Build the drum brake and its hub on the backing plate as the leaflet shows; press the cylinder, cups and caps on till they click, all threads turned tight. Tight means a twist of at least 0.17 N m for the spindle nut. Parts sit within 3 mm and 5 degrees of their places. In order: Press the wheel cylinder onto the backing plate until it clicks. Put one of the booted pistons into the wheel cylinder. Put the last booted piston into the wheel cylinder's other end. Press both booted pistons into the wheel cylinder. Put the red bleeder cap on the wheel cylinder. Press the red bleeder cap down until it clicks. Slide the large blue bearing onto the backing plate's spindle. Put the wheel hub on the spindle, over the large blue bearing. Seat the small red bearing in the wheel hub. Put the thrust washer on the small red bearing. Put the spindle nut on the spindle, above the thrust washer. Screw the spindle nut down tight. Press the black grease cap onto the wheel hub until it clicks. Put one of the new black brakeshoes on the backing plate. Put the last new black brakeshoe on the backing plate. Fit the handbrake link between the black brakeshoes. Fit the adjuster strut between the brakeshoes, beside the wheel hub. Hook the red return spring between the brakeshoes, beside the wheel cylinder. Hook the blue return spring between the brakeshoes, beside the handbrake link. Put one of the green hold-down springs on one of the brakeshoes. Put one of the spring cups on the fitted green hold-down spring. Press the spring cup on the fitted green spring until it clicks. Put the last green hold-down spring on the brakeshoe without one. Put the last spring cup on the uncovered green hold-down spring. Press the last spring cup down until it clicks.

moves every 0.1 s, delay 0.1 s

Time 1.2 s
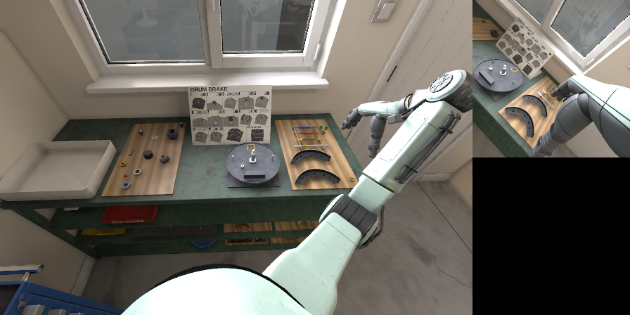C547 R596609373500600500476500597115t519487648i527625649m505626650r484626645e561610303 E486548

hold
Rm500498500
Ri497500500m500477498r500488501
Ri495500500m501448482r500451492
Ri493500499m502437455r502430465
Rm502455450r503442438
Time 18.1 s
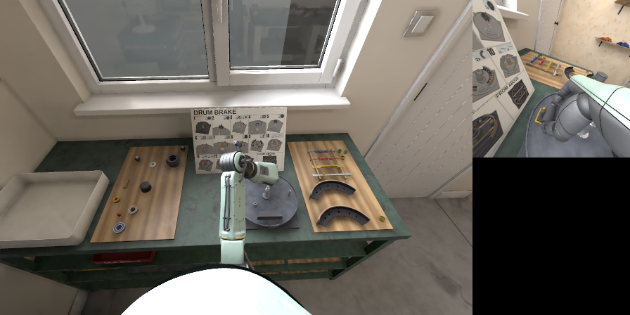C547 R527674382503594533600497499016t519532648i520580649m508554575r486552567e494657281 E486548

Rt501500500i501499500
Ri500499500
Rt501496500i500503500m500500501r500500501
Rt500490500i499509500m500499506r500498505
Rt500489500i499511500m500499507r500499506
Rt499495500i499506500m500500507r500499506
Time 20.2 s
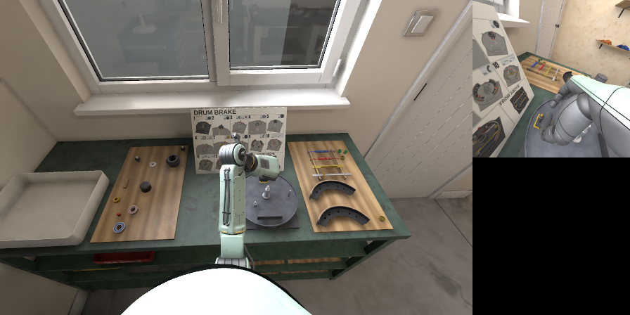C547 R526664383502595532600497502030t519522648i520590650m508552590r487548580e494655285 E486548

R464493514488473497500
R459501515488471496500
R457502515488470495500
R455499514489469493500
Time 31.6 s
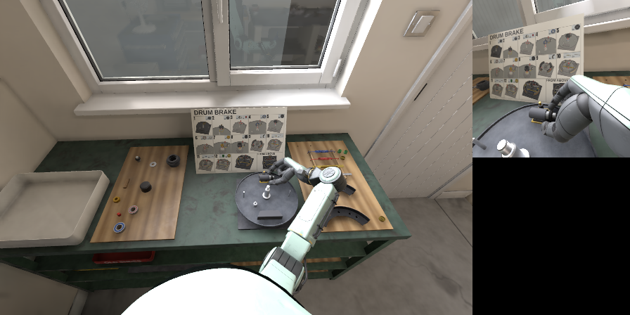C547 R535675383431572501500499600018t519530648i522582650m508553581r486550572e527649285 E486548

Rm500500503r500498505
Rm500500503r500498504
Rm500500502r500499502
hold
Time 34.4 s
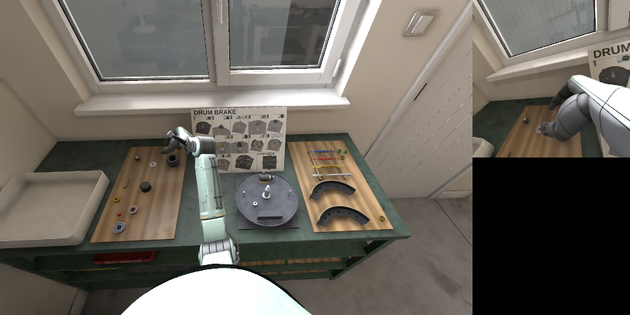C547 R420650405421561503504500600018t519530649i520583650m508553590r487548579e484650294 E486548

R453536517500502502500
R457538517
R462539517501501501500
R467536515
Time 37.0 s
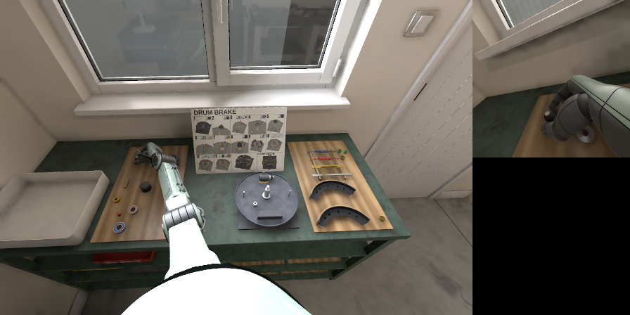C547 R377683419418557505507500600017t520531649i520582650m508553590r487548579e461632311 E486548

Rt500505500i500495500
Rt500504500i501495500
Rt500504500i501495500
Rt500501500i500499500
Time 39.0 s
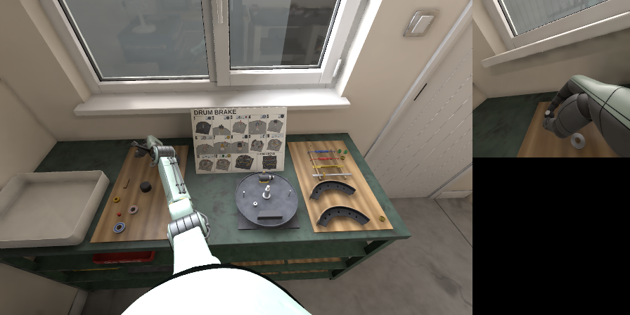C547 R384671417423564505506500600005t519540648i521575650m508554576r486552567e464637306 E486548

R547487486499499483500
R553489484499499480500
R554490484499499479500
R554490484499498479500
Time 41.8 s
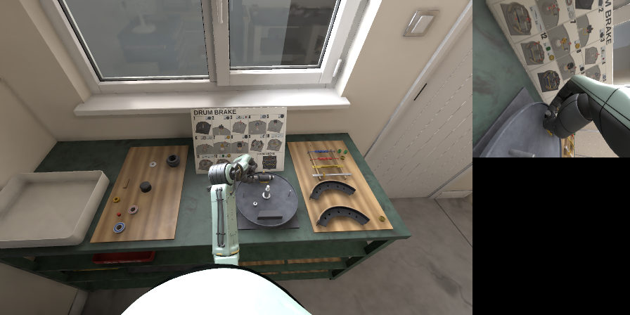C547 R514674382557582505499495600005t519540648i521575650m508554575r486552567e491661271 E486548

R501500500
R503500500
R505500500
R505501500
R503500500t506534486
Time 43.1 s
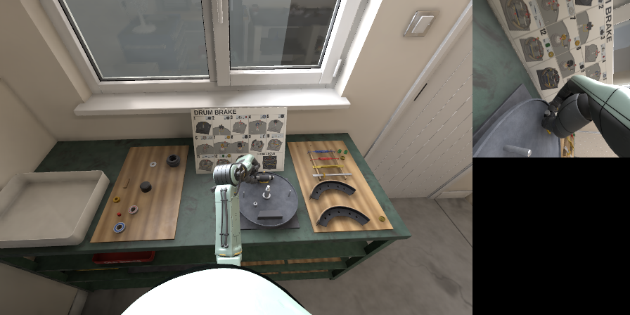C547 R517674383556582506497495600006t522539648i521575650m508554575r486552567e493661271 E486548

R510502500
Rt500534485
R507502499
hold
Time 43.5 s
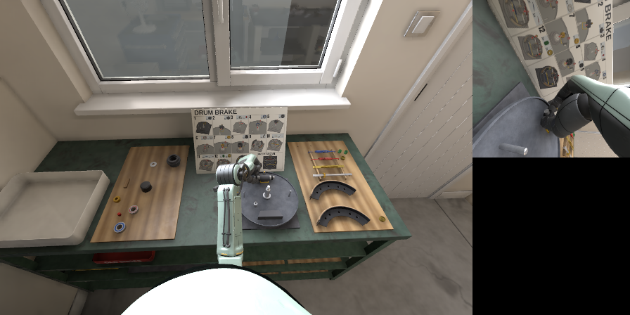C547 R519674383556582506497495600005t525540648i521575649m508554575r486552567e493661271 E486548

Rt498533486i507465484
Rt497525490i505473489
Rt499509497i502490497
Rt500499500i500501500
hold
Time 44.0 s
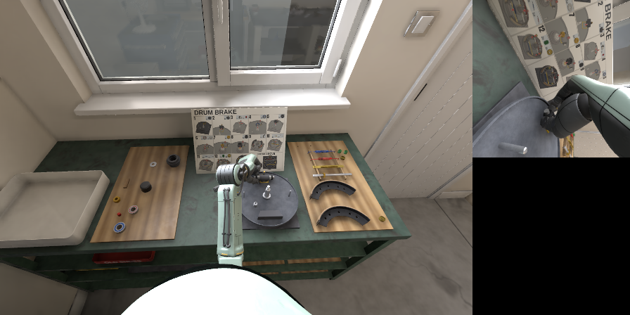C547 R519674383556582506497495600006t526539648i521576650m508554575r486552567e493661271 E486548

Rt500499500
Rt500499500i499500500
Rt500497500i499502500
R499500500t498492500i499506500m500500502r500498504
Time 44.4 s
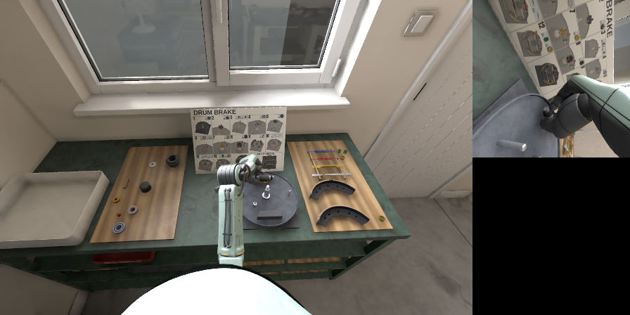C547 R520674383557582506497495600009t525538648i520578650m508554575r486552567e493661270 E486548

Rt496492501i499507500m500500505r500497507
Rt496495501i500504500m500501508r500497508
R500500500t497499500i500499500m500500507r500499507
Rt498500500m500501505r500500505
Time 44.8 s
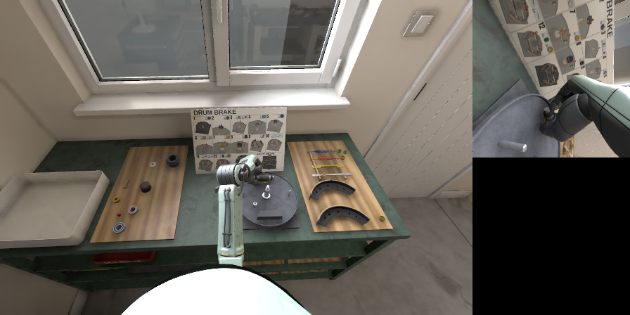C547 R520674383557582506497495600020t521530649i520584650m508554582r487548575e493661271 E486548

Rm500500503
Rt499500500m500500503r500500502
hold
R500498500t500498500i500502500m499500502
R496490499t500495500i500505500
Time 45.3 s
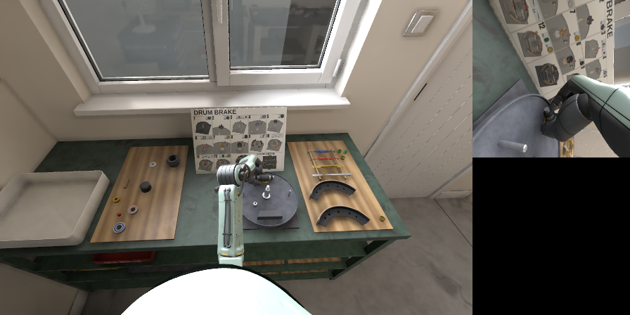C547 R520674383557582506497495600019t520530649i520582650m508554587r487549579e493661271 E486548

R493483499500501500500t500491500i500509500m500499502
R496485500500507504500t499490500i499510500
R501490502500514508500t500489500i499511500
R505494503500522512500t500489500i500511500
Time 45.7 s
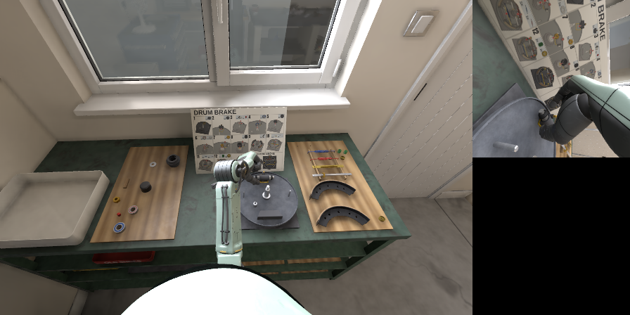C547 R518669382555584504502495600031t520522649i520591650m508553589r487549579e493660274 E486548

R508497502502527515500t500489500i500511500
R510498502504529515500t500489500i500511500
R509498501505529515500t500489500i500510500
R509498500508530515500t500489500i500510500
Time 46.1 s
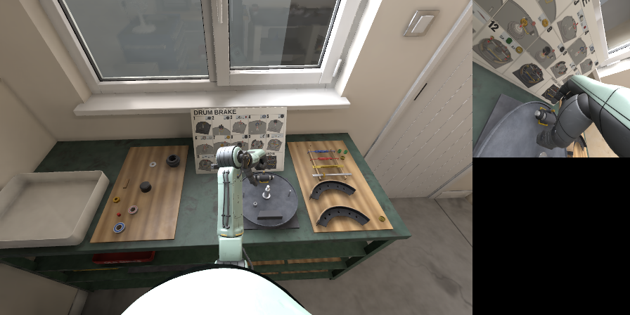C547 R520668382535593489540496592052t519508649i519605650m508553589r487549579e493656284 E486548

R510499499510530514500
R509499499511530512500
R509498499512530511500
R508499498513529510500
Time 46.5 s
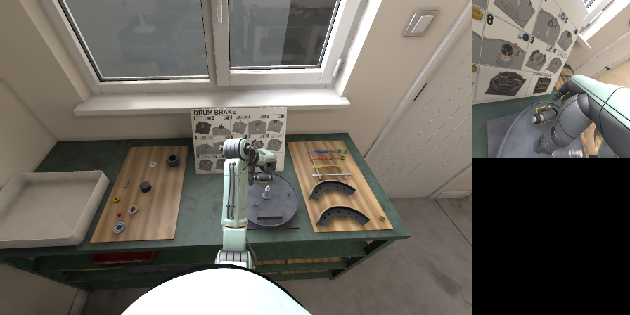C547 R523668382509599494577497564068t519497649i519615650m508553589r487549579e495654289 E486548

R507500497514529508500
R506500497514528506500
R505500498513525504500
R503500499510519502500
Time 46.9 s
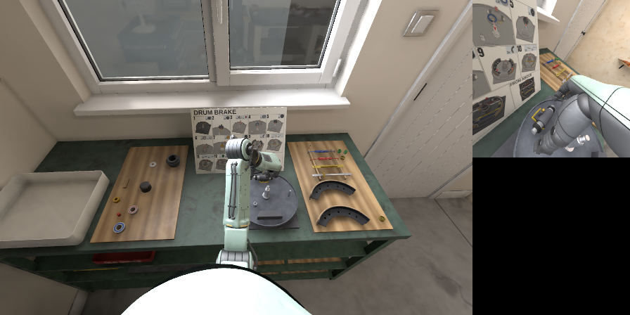C547 R526667382497599514597499524068t519497649i519615650m508553589r487549579e496654288 E486548

R502500499507513501500
R501500499504507501500
hold
hold
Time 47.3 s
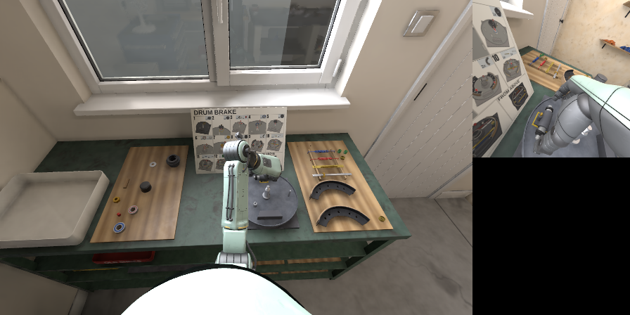C547 R527667382499597526600500503068t519497649i519615650m508553589r487549579e495654287 E486548

R500506501
R500512501
R500515500
R500514499500500499500
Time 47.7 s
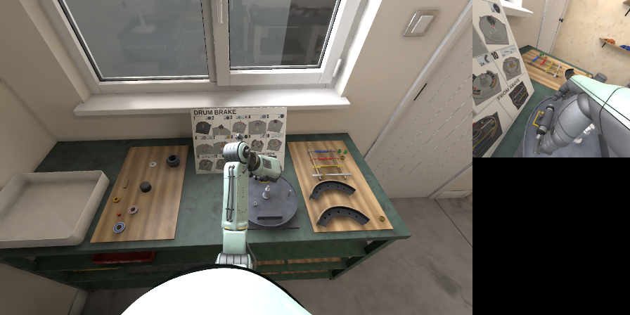C547 R527670383499597526600501502068t519497649i519615650m508553589r487549579e495655286 E486548

R500508499
R500502500
hold
hold
Rt500501500i500499500
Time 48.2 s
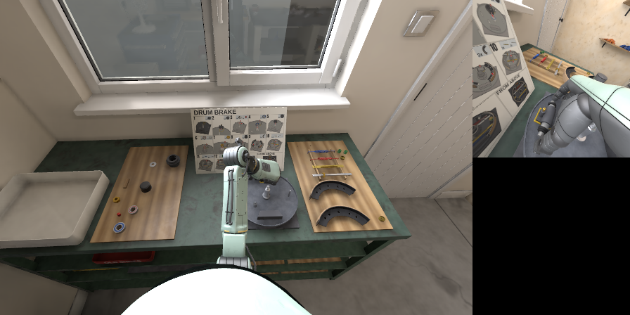C547 R527674382500597526600500502068t519497649i519615650m508553589r487549579e495656285 E486548

Rt500504500i500496500
Rt500504500i500496500
Rt500504500i500496500
Rt500504500i500496500
Rt500499500i500496500
Ri500496500
Ri500496500
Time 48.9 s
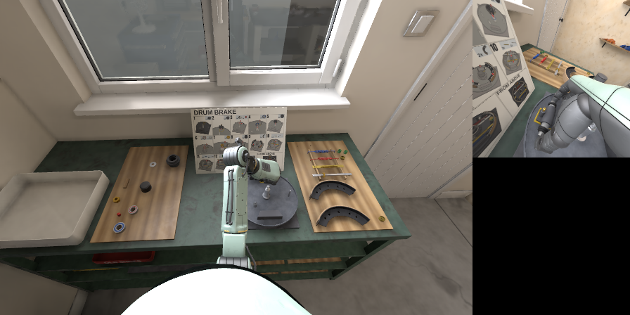C547 R527674382500597526600500502060t519500649i520608650m508553589r487549579e495656285 E486548

Ri500496500
Rt500506500i500495500
Rt501523501i502479500m500500497r500500497
Rt502542497i504461495m500500496r500500496
Rt503555491i506448488m500500496
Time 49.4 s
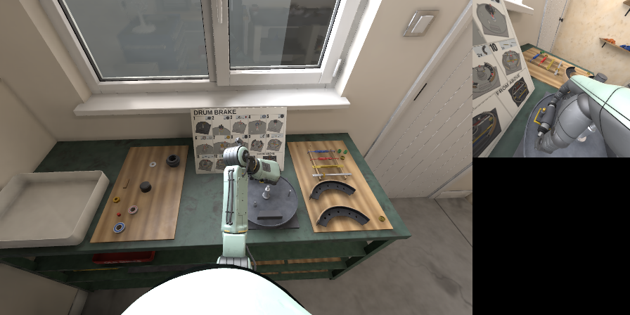C547 R528674382500597526600500502057t519502649i520605650m508553589r487549579e495656285 E486548

Rt504552491m500500496r500500497
Rt506552485i507448482m500500496r500500497
Rm500500496r500500497
Rt506551485m500500496r500501497
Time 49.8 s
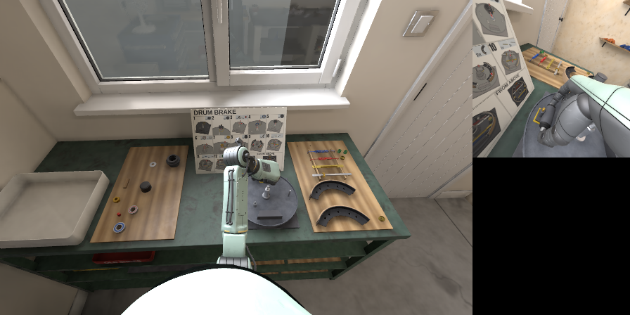C547 R527674382499597526600500502042t518513650i520596650m508553583r487549574e495656285 E486548

Rm500500496r500501497
Rt507550486m500500497r500501497
Rm500501497r500501497
hold
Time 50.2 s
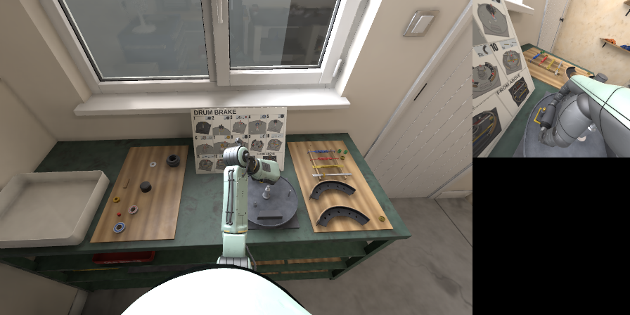C547 R527674382499597526600500503042t518514649i518597650m508553578r487550570e495656285 E486548

Rr500501498
Rr500501499
hold
Rr500501500
hold
hold
hold
hold
hold
hold
hold
hold
hold
hold
hold
hold
Rt507550486
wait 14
Rt506545489i508452486
Rt506540491i507459490
Rt505530497i504475497m500500502r500499501
Rt503505502i501496502m500499506r500498504
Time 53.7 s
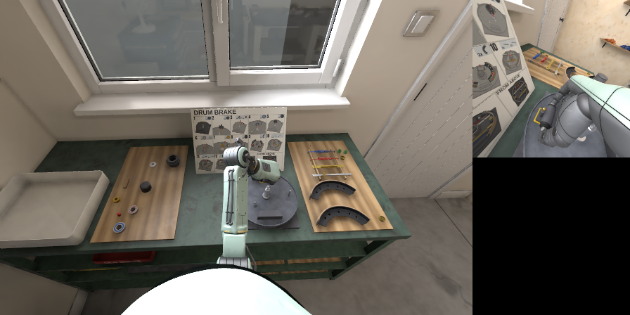C547 R528674382500597526600500503043t518513649i520596650m508554576r486552567e495656285 E486548

Rt500483501i499519501m500500507r500499506
Rt500480499i500526498m500500507r500500508
Rt501481498m500500507r500499507
Rt501487497i501511497m500499506r500499505
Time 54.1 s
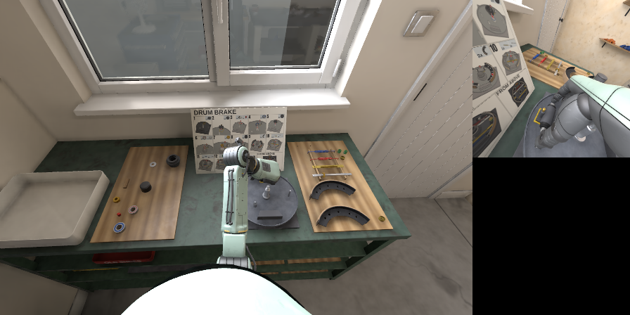C547 R528674382500597526600500502065t519500650i519614651m508553583r487550574e495656285 E486548

Ri500505498r500498503
Ri500503499
Rt500501500i500499500
R500494500t500505501i500497501
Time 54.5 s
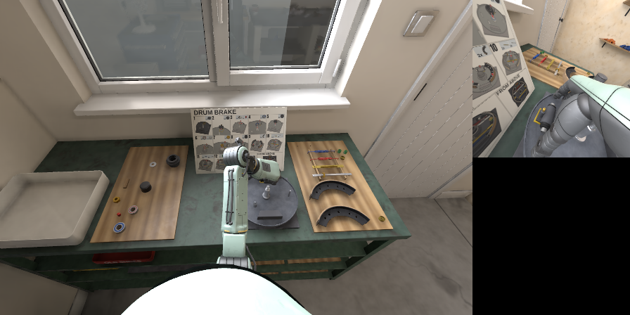C547 R528674382500597526600500502081t520487648i520622649m508552589r487548579e495656285 E486548

R500484500t500508501i500494501
R498476499t499509501i499493500
R496473499500499500500t499510500i499491499
R484476496502497500500t500510500i500491499
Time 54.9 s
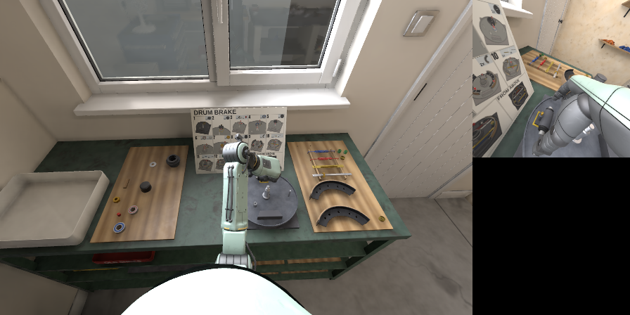C547 R527667382500597526600500502069t520495649i520615651m508552589r487548580e495655287 E486548

R466482491504493499500t500510500i500491500
R451490486505490498500t500509499i500490496
R443496483506489498500t500510493i500489489
R440501483506488499500t501511486i502490484
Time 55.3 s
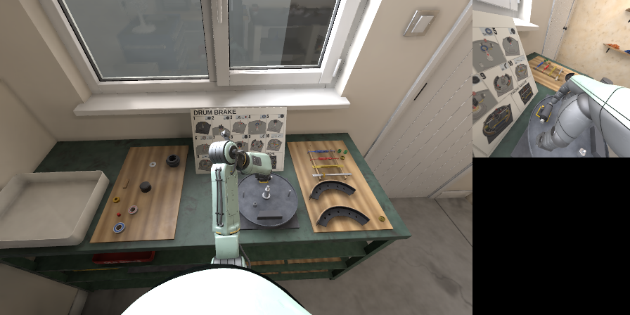C547 R514659379499595531599498512050t519508649i519602649m508552589r487548580e490656283 E486548

R440503483506488500500t502509484i503492485
R440504484504488500500t501506488i502492492
R440506484503488500500t501506493i501491497
R440507484501488501500t501508497i501494500
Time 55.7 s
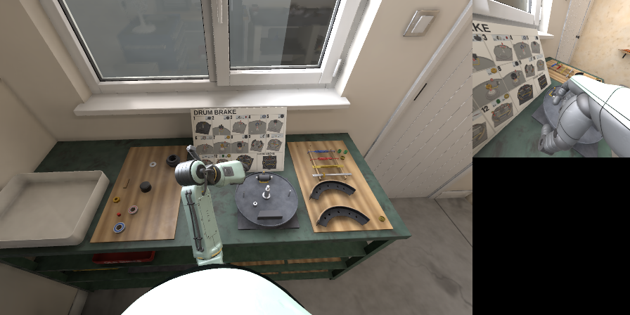C547 R487660372494592538596494529030t521521632i522588631m508552589r487548580e484660271 E486548

R439508484499487501500t501510499i501495500
R440508485498487500500t500508499i500495500
R440510485497487500500t500503500i500496500
R440510486496488500500
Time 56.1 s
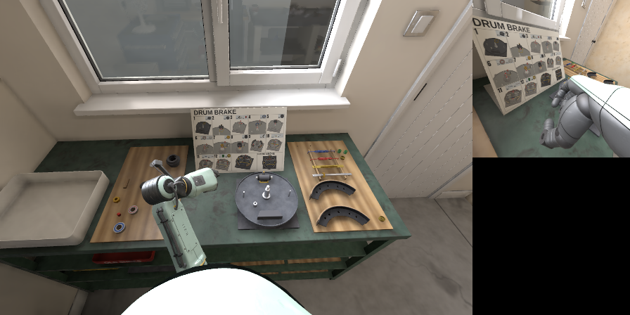C547 R461663365488592537589493546015t522532629i523580631m508552589r487548580e480661265 E486548

R440510486495488499500t500501500
R439511486495488498500t500502500
R439513486494487498500t500501499i500497499
R440513486493487497500t501505497i501493497m500500497r500501497
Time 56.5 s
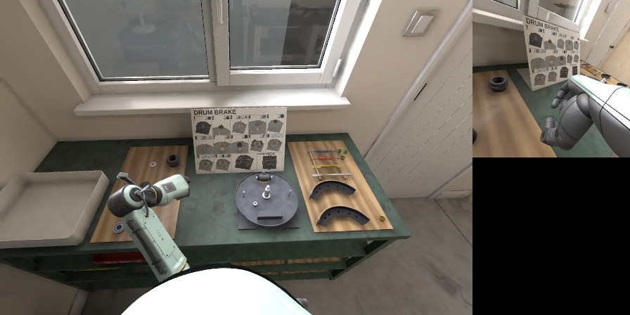C547 R435667358485595529579494561013t522533629i523578631m508552589r487548580e472660266 E486548

R440513486492488496500t500501500i500501500m500500501r500500501
R439515486491488494500m500500501r500500501
R439516486491488493500
R442515487491488493500i500501500
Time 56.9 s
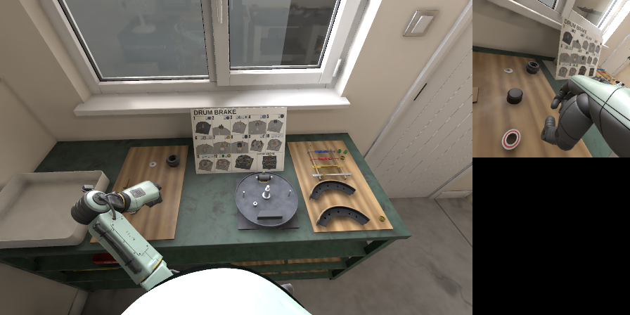C547 R408673352488598515566496575010t522536628i523577630m508552589r487548580e459655269 E486548

R447514488492489493500
R457512490493492494500
R469509493495494496500
R482505496497496498500
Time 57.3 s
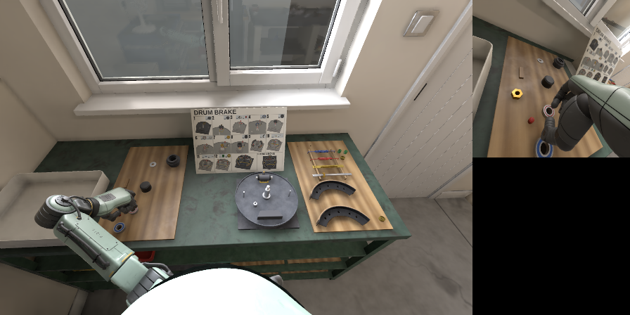C547 R386680346499600502554499584011t522535629i523578630m508552589r487548580e444647273 E486548

hold
R499500500
hold
hold
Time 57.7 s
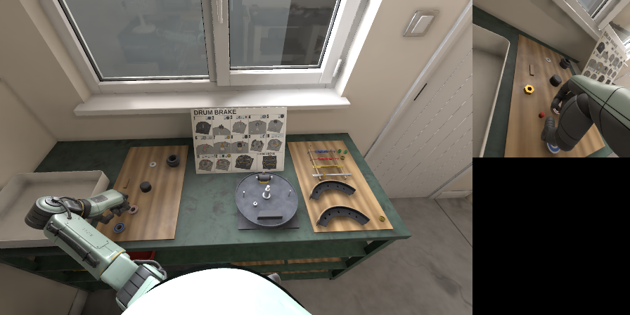C547 R381681345501600500551500586011t522535629i523578630m508552589r487548580e441644274 E486548

hold
R498506502
R496513504
R497515504
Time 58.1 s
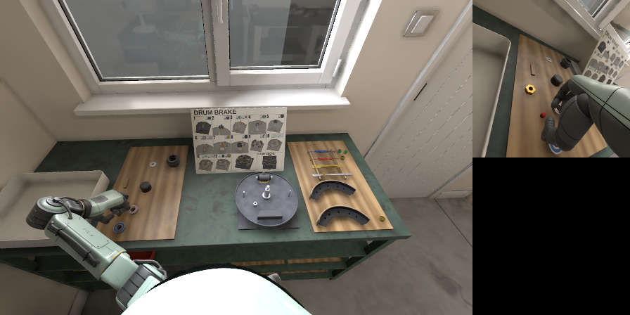C547 R380683345500600500551500586011t522535629i523578630m508552589r487548580e441644274 E486548

R498514503
R499512501
R499509500
R499505499
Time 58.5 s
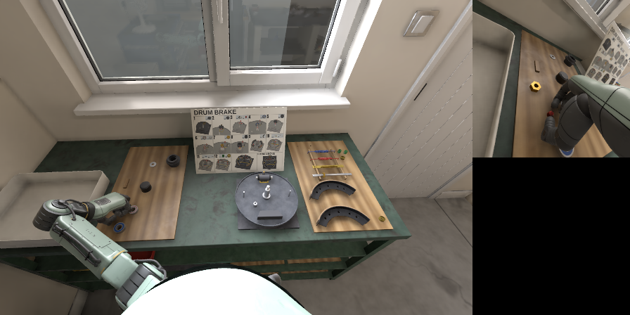C547 R380689346500600500551500586011t522535629i523578630m508552589r487548580e440644274 E486548

R500502499
hold
hold
Rt500504500i500497501
Rt500505500i500496501
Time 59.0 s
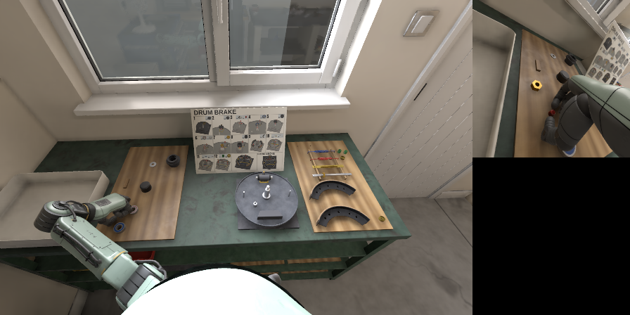C547 R379689346500600500551500586011t522535629i524578630m508552589r487548580e441644274 E486548

Ri500496501
Ri501495500
Ri501495500
Rt500501500i501495500
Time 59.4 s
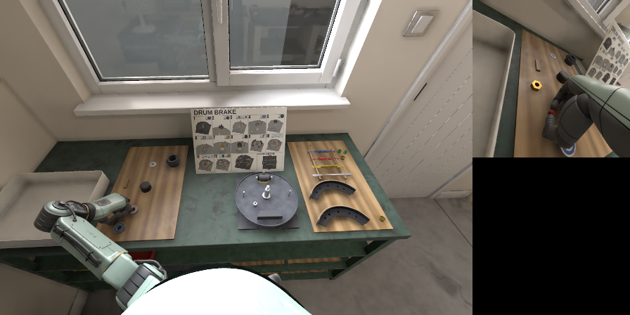C547 R380689346500600500551500586003t522540629i524572631m508552589r487548580e441644274 E486548

Rt500503500i500495500
Rt500499499i499500500
Rt500501498i500499499m500500499r500500499
Rt501504497i501497498m500499496r500500496
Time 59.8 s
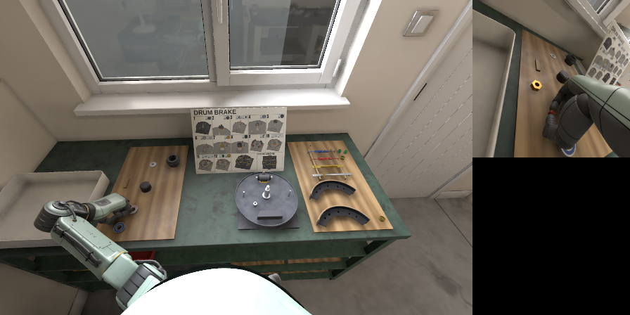C547 R380689346500600500551500586002t522540629i524569630m508552589r487548580e441644274 E486548

hold
Rt501504499m500500496r500500496
Ri500497499m500500496r500500497
Rm500500496r500500497
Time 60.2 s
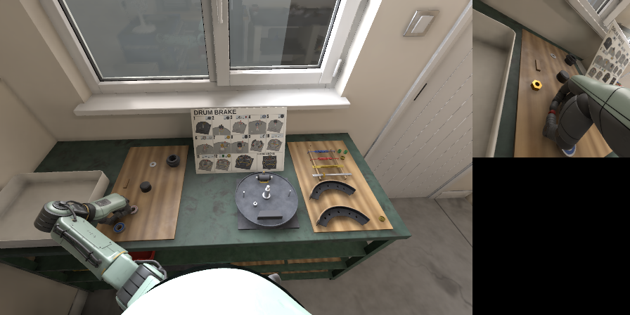C547 R380690346500600500551500586000t522542628i525568630m508552585r487548575e441644274 E486548

Ri500496499m500500496r500501497
R500495501m500500496r500501497
R500488501
R502480501t500504499m500501497r500501497
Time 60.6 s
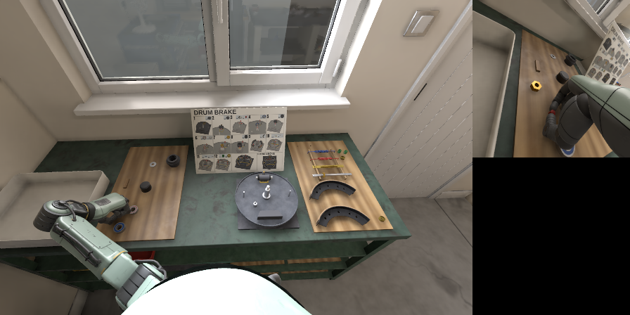C547 R380688346500600500551500586000t522541628i525568630m508552579r487549571e441644274 E486548

R505475503
R516476509500503500500
R530480518500505500500m500501498r500501498
R542485526500507500500
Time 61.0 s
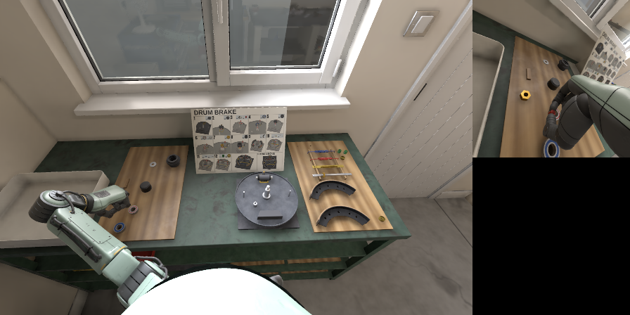C547 R385678349500600500554500584000t522542628i525568630m508553577r487550569e441644276 E486548

R549489530500508500500
R551493530500509499500
R553494529500509499500
R554492527500509499500
